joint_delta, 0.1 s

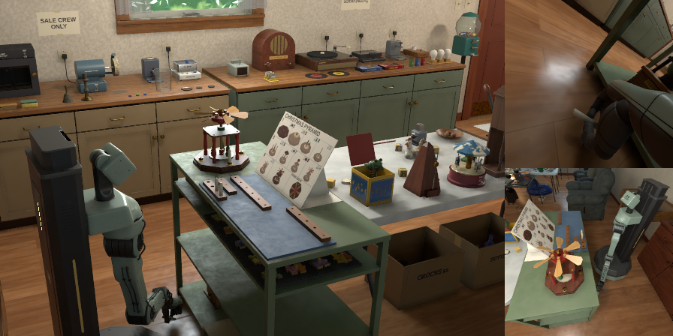R joints -55 12 61 -15 -37 24, 411 447 23, 0 0 -100, 77 64 0, 1, tips 22 41 129, 25 68 130, 8 54 76, -14 51 68. Torso joints 68. Base. Camera -416 -1707 1772, 47 79 -38, 86 -51 1

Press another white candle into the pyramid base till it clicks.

R500496516505487494499t501506498i501494497m500500500r500500500 B500500500
